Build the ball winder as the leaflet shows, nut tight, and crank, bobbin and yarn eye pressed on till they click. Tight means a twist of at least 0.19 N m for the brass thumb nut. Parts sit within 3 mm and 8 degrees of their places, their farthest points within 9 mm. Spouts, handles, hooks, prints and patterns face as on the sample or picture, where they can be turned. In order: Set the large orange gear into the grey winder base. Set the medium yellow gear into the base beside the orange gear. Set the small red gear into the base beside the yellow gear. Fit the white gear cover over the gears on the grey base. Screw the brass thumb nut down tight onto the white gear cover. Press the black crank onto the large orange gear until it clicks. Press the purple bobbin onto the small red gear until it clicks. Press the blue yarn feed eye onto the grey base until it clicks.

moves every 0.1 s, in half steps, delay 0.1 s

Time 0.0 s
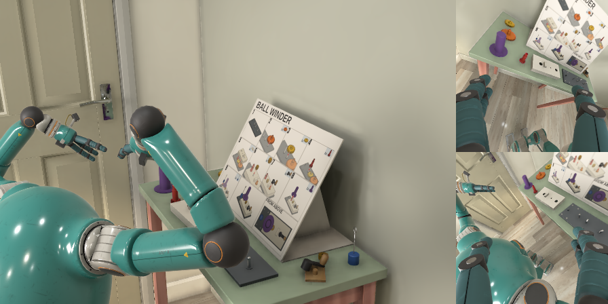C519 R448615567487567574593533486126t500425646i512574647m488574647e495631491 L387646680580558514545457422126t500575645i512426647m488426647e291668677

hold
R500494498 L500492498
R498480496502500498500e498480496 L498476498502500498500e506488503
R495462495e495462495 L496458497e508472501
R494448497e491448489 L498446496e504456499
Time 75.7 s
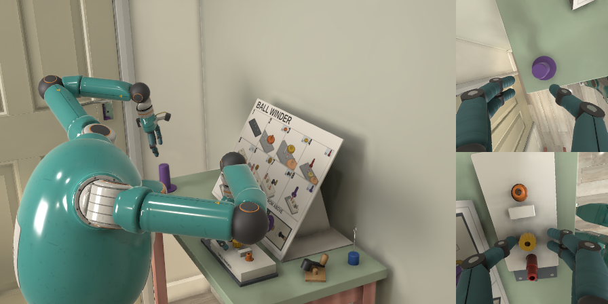C519 R499688599500600500405500468049t500466645i512532646m488532646e508637526 L430660730515595527504527404055t500537645i512465647m488464647e347598712

R474500499
R485500466
R510502450t500502500
R525502456
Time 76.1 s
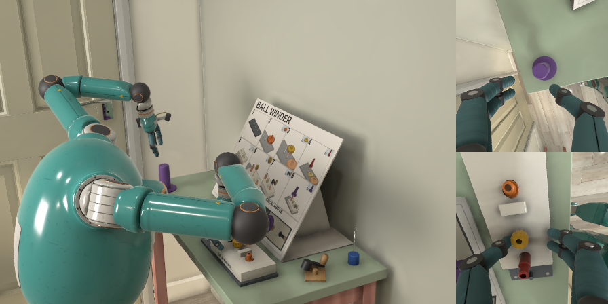C519 R497688597500600500405500468056t500459646i512532646m488532646e507637525 L430661731515595527504526404055t500537645i512465647m488464647e347598712

R524500495t500507499
R513500535t500502499
R490500550
R473500538t500499500
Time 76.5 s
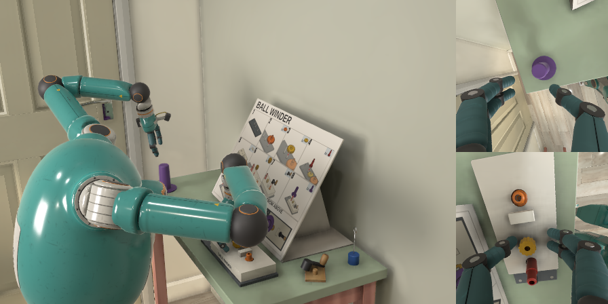C519 R500688598500600500405500468048t500467645i512532646m488532646e507637523 L430660730515595527504527404055t500537645i512465647m488464647e347598712

R474500499
R487500463
R509500448
R525502456t500507499
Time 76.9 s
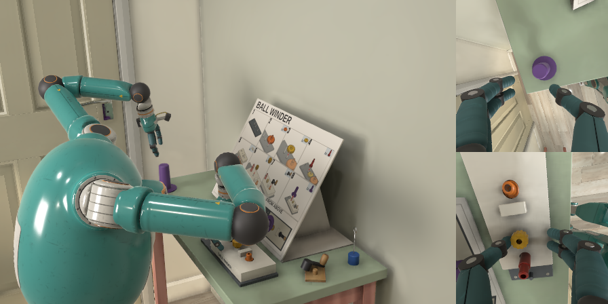C519 R497688595500600500405500468054t500461646i512532646m488532646e507637522 L430661731515595527504527404055t500537645i512465647m488464647e347598712

R524502497t500508499
R513500535t500503500
R490500548t500500501
R473500538
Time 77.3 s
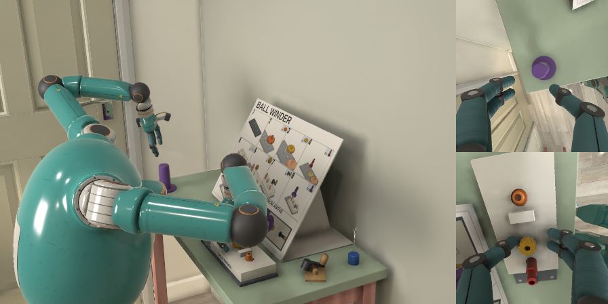C519 R499689599500600500405500468048t500467645i512532646m488532646e507638526 L430661731515595527504527404055t500537645i512465647m488464647e347598712

R474500499t500499500
R487500463
R509502448
R525502456t500507499
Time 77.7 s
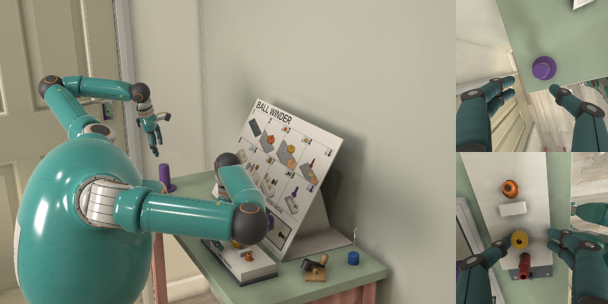C519 R497688597500600500405500468056t500459646i512532646m488532646e507638525 L430661731515595527504526404055t500537645i512465647m488464647e347598712

R524500497t500508499
R513500535t500502500
R490500548
R473500538
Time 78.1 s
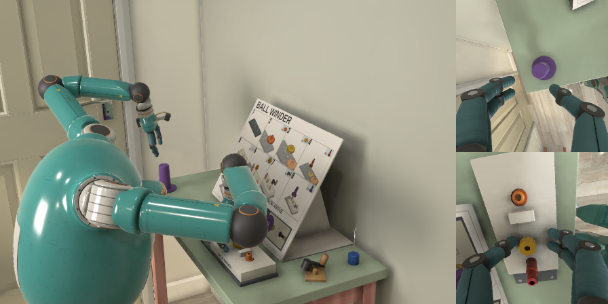C519 R499689599500600500405500468048t500467645i512532646m488532646e507638526 L430661731515595527504527404055t500537645i512465647m488464647e347598712

R474500499
R487500463
R509500448
R525502456t500507499
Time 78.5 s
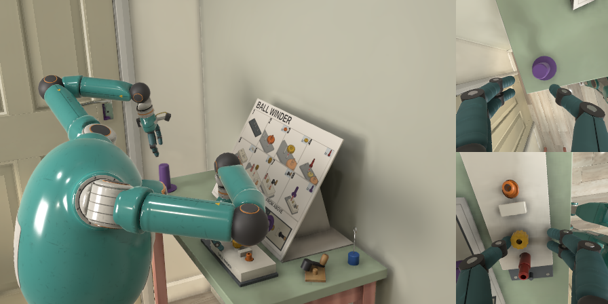C519 R497688597500600500405500468056t500459646i512532646m488532646e507638525 L430661731515595527504526404055t500537645i512465647m488464647e347598712

R524500497t500507499
R513500535t500502500
R490500548
R472500536t500499500
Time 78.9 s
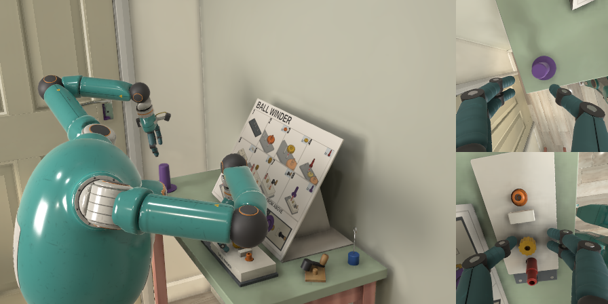C519 R499689599500600500405500468048t500467645i512532646m488532646e507638526 L430661731515595527504527404055t500537645i512465647m488464647e347598712

R474500499
R485500464
R510500450
R525502456t500508499
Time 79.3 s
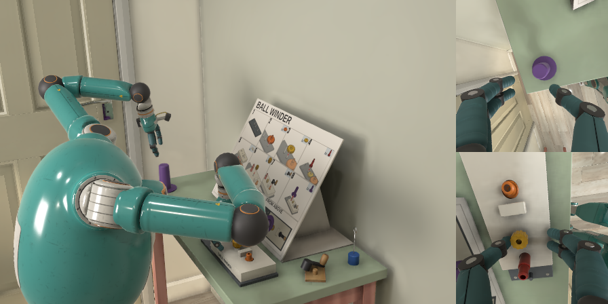C519 R497689595500600500405500468055t500460646i512532646m488532646e507638522 L430661731515595527504527404055t500537645i512465647m488464647e347598712

R524500497t500508499
R516500532500498500500t500504500i500496500m500496500
R509500535500484500500t500504500m500495500
R504502518500468500500t500504500i500496500
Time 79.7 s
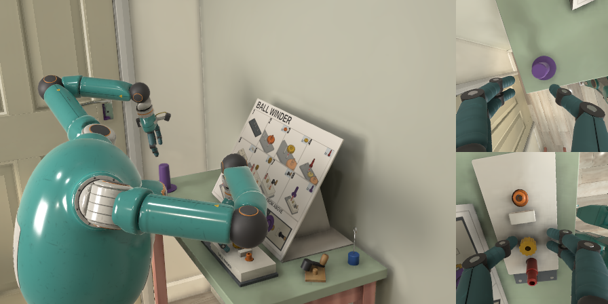C519 R501689597500600500406500466045t500468645i512531646m488531646e507638523 L430660730515595527504527404055t500537645i512465647m488464647e347598712

R503502506500462500500t500504500
R502500502500462500500t500502500i500498500
R501500504500462500500t500504499i500496499m500496499
R501502506500464500500t500499500i500501500m500500501
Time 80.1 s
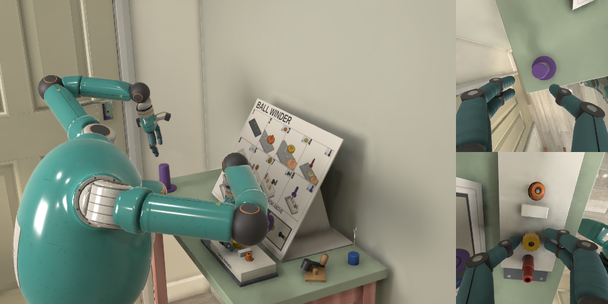C519 R501689599500600500421500439037t500473645i512527646m488527646e507638525 L430660730515595527504527404055t500537645i512465647m488464647e347598712

R501502504500476500500t500499501i500500501m500500501
Rt500499501i500501501
hold
hold
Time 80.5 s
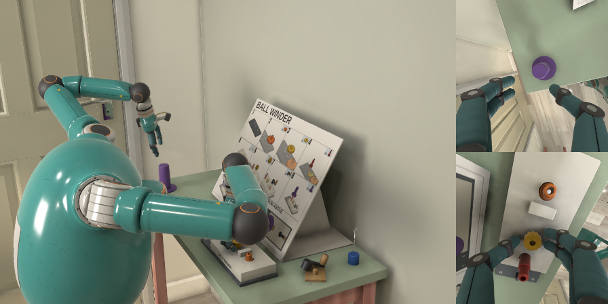C519 R501689600500600500428500431038t500472646i512527647m488527647e508638526 L430660730515595527504527404055t500537645i512465647m488464647e347598712

Rt500504500i500496500m500494500
Rt500505500i500495500
Rt500505500i500495500m500494499
Rt500505500i500495500m500493499
Rt500505500i500495500
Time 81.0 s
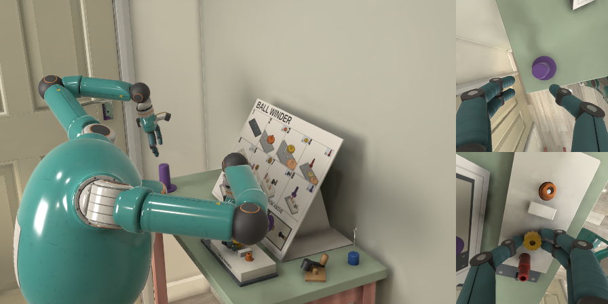C519 R501689600500600500428500431028t500477645i512522647m488521647e507638526 L430660730515595527504527404055t500537645i512465647m488464647e347598712

Rt500505500i500495500m500495500
Rt500500499i500495500m500501500
R500500500t500499500i500495500
Rt500508497i500496498m500494498
Rt500520493i500488495m500485495
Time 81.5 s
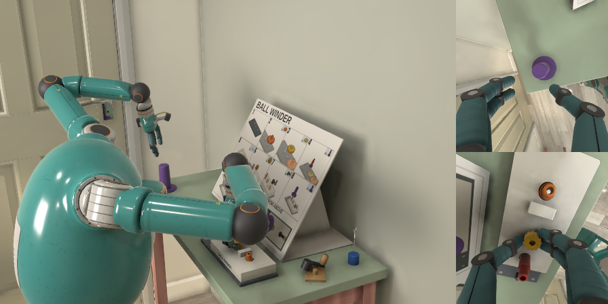C519 R501689600500600500428500431023t500478646i512517647m488519647e508638526 L430660730515595527504527404055t500537645i512465647m488464647e347598712

R500500500500504500500t500522491i500486494m500484494
R500500500500520500500t500522490i500485494m500484494
R500500500500536500500t500523489i500483493m500482493
R500498500500544500500
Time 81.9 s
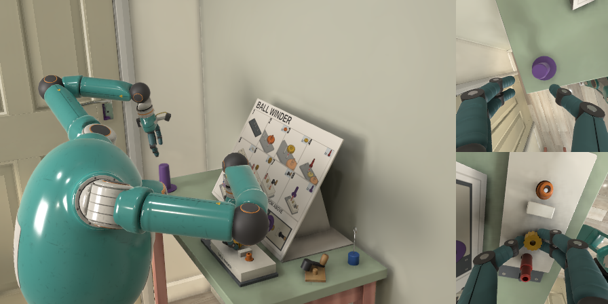C519 R501689600500600500419500442018t500482645i512517646m488517646e507638526 L430661730515595527504527404055t500537645i512465647m488464647e347598712

R500498500500546500500t500522490
R500498500500548500500
R500498500500548498500e500494498
R500498500500546498500
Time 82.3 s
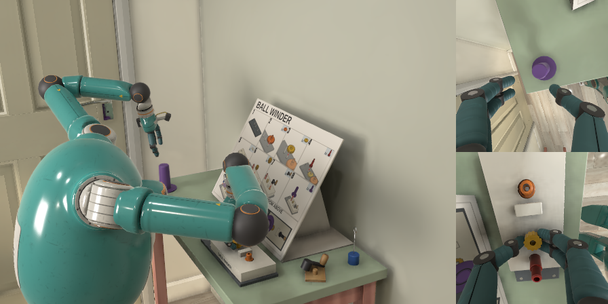C519 R502689600500600500404500473018t500482645i512517646m488517646e507638526 L430660730515595527504527404055t500537645i512465647m488464647e347598712

R500498500500546500500
R500500500500546500500
R500498500500546500500
R498498500500548498500
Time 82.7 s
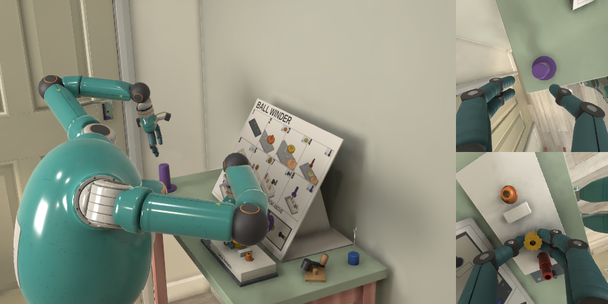C519 R502689600499600500400499508018t500482645i512517646m488517646e507638526 L430660730515595527504527404055t500537645i512465647m488464647e347597712

R500498500500544498500
R500498500500526500500
R500498500500510500500t500524489i500482492m500481492
hold
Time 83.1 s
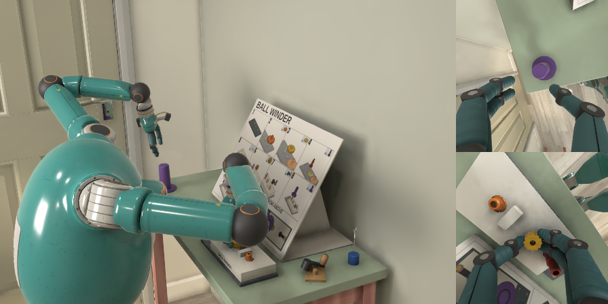C519 R502689599500600500404500529018t500482645i512517646m488517646e507639526 L430660730515595527504527404055t500537645i512465647m488464647e347597712

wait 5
R498496500
hold
hold
Rt500527487i500479491m500478491
Rt500514494i500489496m500489496
R500496500t500500499i500500501m500500501
Rt500499500i500502500m500502500
R500496500t500498500i500503500m500503500
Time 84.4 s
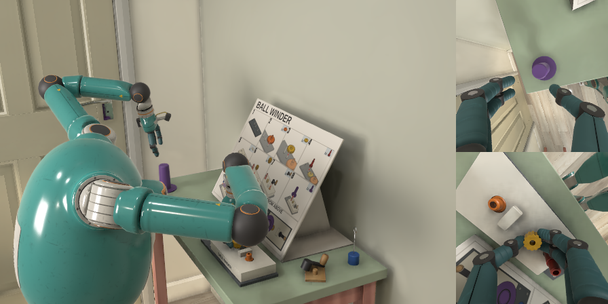C519 R501689599500600500404500528021t500480645i512517647m488518647e507638526 L430660730515595527504527404055t500537645i512465647m488464647e347597712

Rt500497500i500503499m500503499
R500500500t500493500i500508500m500508500
R500502500500480500500
R500502500500442500500t500496500
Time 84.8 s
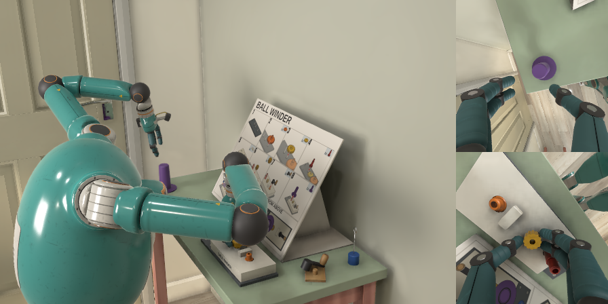C519 R501688599500600500404500528028t500476645i512521646m488522646e507638526 L430661730515595527504527404055t500537645i512465647m488464647e347597712

R500502500500414502500
R500500500500408502500
R500500500500406502500
R500500500500406500500
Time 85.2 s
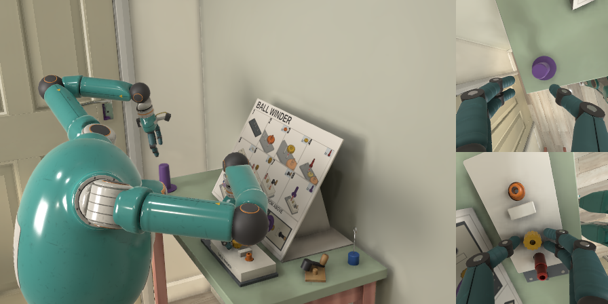C519 R501689600500600500406500467037t500472645i512526647m488527647e507638526 L430661730515595527504527404055t500537645i512465647m488464647e347597712

R502500500500406500500
R500500500500406500500
R500500500500406502500
R500500502500406502500
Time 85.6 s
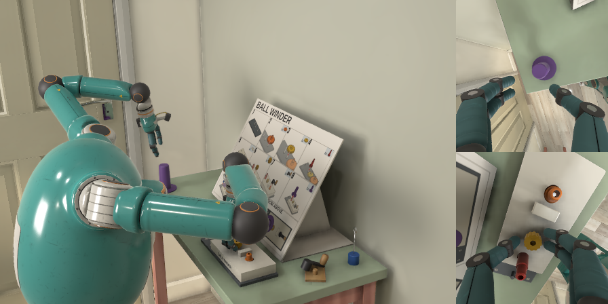C519 R502689600500600500450500414038t500472645i512527647m488527647e507637526 L430661730515595527504527404055t500537645i512465647m488464647e347597712

R500500502500428500500
R500500500500464500500
hold
hold
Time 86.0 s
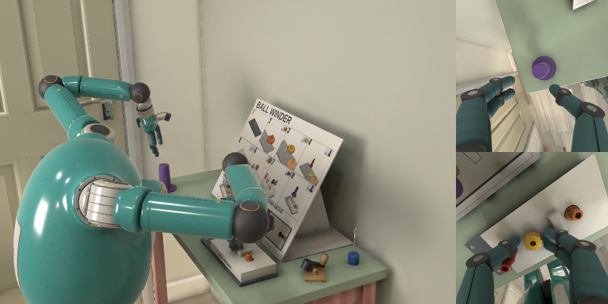C519 R502689600500600500489500401038t500472645i512527647m488527647e508637526 L430661730515595527504527404055t500537645i512465647m488464647e347597712

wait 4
R500502500
hold
hold
Ri500501500
Rt500504500i500496500m500496500
Rt500505500i500495500m500495500
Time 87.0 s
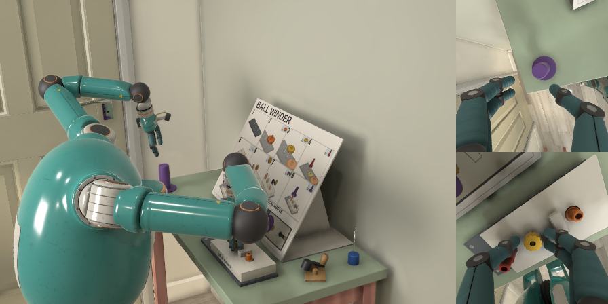C519 R502689600500600500489500401037t500472645i512526647m488527647e508637526 L430661730515595527504527404055t500537645i512465647m488464647e347597712

Rt500505500i500495500m500495500
Rt500505500i500495500m500495500
Rt500505500i500495500m500495500
Rt500505500i500495500m500495500
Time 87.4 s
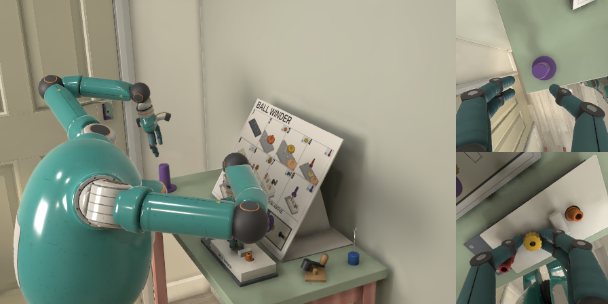C519 R502689600500600500489500401026t500478645i512521647m488521647e508637526 L430661730515595527504527404055t500537645i512465647m488464647e347597712

Rt500499500i500495500m500495500
Rt500499500i500495500m500499500
Rt500512496i500492497m500491497
Rt500525489i500484493m500482493
R500500502500504500500t500529486i500480491m500479491
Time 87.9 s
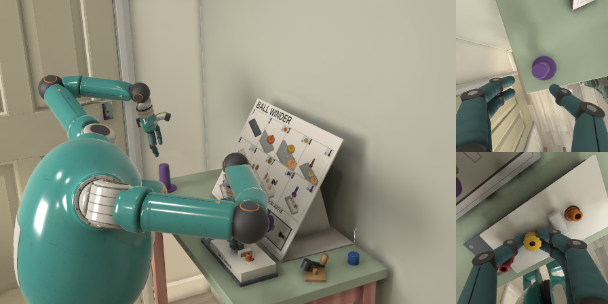C519 R502689600500600500489500401018t500481645i512516646m488517647e507637526 L430661730515595527504527404055t500537645i512465647m488464647e347597712

R500500500500522500500t500523489i500484493m500483492
R500498500500540500500t500522490m500482493
R500498500500550500500
R500498500500552498500
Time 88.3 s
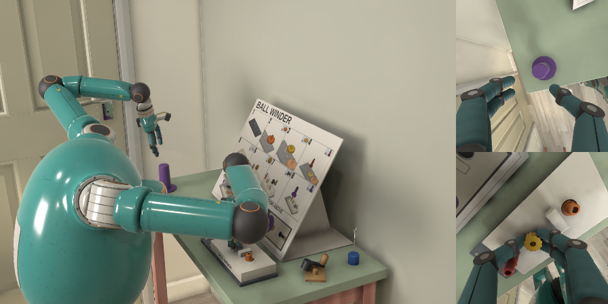C519 R502689600500600499465499407018t500482645i512516646m488517647e507637526 L430660730515595527504527404055t500537645i512465647m488464647e347597712

R500498500500552498500
R500498500502552500500
R500498500502552500500
R500498500500552500500
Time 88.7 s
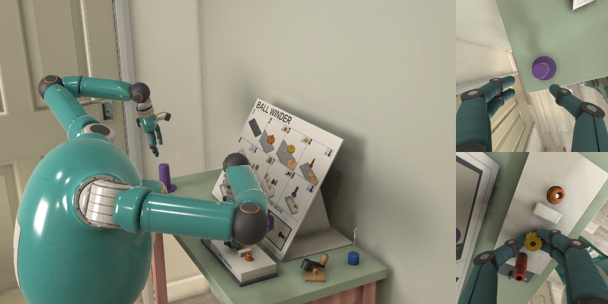C519 R502689599500600500432500427018t500482645i512516646m488517647e507638526 L430660730515595527504527404055t500537645i512465647m488464647e347597712

R500498500500552498500
R500498500500552498500
R500498500500550500500t500523489i500483492m500481492
R500498500500552500500t500522490i500484493m500482493
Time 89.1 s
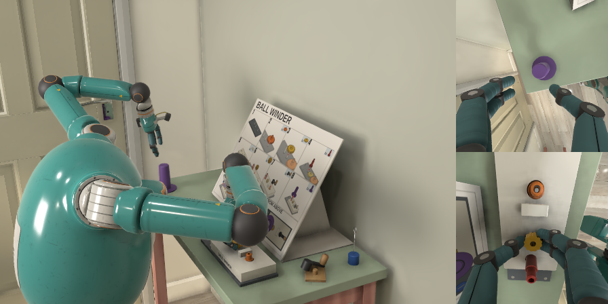C519 R502689599500600500409500458018t500482645i512516646m488517647e507639526 L430660730515595527504527404055t500537645i512465647m488464647e347597712

R500498500500552500500t500523489i500483492m500481492e502494500
R500498502500552498500t500526487i500481491m500478491
R500498502500552498500t500529485i500478490m500476489
R500498500500552500500t500530483i500477489m500475488
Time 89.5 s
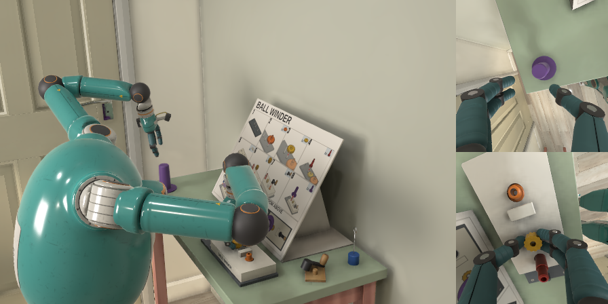C519 R502689599500600500400500495017t500482645i512516646m488517647e508638526 L430660730515595527504527404055t500537645i512465647m488464647e347598712

R500498500500552500500
R500498502500550498500t500530484
R500498502500532498500
R500500500500492500500
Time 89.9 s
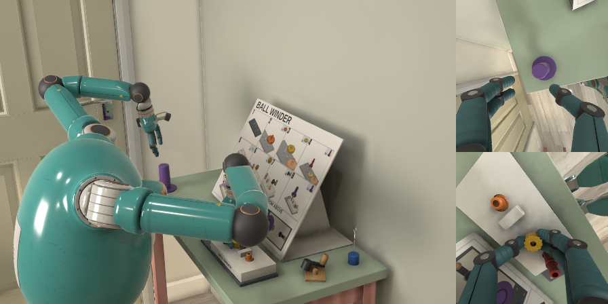C519 R502689599500600500404500527017t500482645i512515646m488518646e507639526 L430660730515595527504527404055t500537645i512465647m488464647e347598712

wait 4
R500498500t500523489i500482492m500481492
Rt500508497i500494498m500493498
Rt500499500i500501500m500501500
R500498500t500498500i500502500m500502500
Rt500497500i500503500m500503500
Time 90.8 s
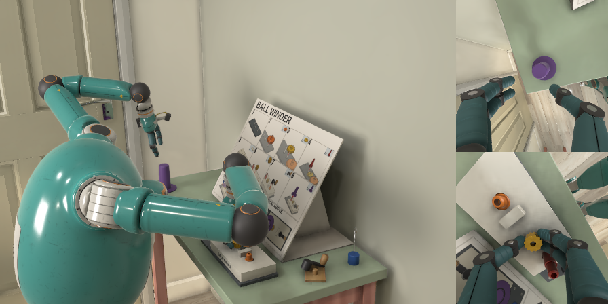C519 R502689599500600500402500519022t500480645i512518646m488520647e507638526 L430660730515595527504527404055t500537645i512465647m488464647e347598712

R500500500500494500500t500497500i500504500m500503500
R500502500500464500500t500493500i500509500m500507500
R502502500500430502500
R502500500500414502500i500505500m500504500
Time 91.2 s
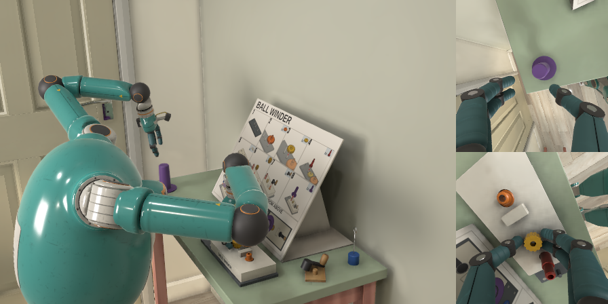C519 R502689599500600500400500501032t500475645i512524646m488524647e507638526 L430661730515595527504527404055t500537645i512465647m488464647e347598712

R502500502500412500500
R500500502500412500500
R500500502500412500500
R500500500500412502500
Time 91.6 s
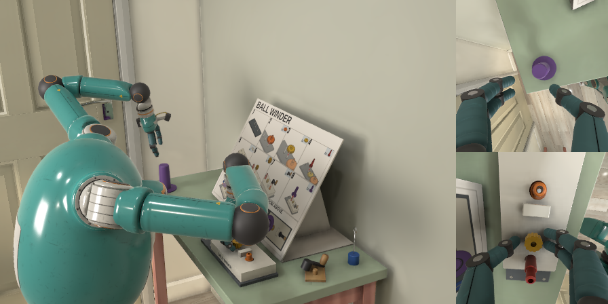C519 R502689599500600500425500433037t500472645i512527646m488527647e508638526 L430661730515595527504527404055t500537645i512465647m488464647e347598712

R500500500500412502500
R500500502500412500500
R500500502500416500500
R500500502500448500500
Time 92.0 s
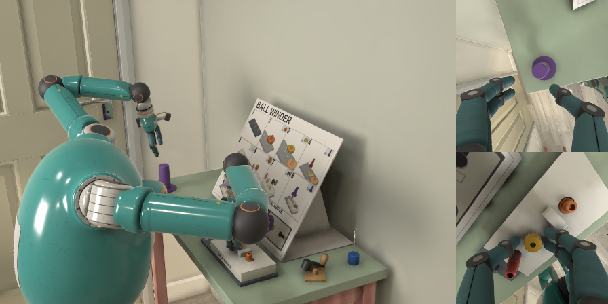C519 R502689600500600500480500402037t500472645i512526646m488527647e508637526 L430661730515595527504527404055t500537645i512465647m488464647e347598712

R500500500500482500500
hold
Ri500502501
R502500500500500500500
R500500498
R498498498
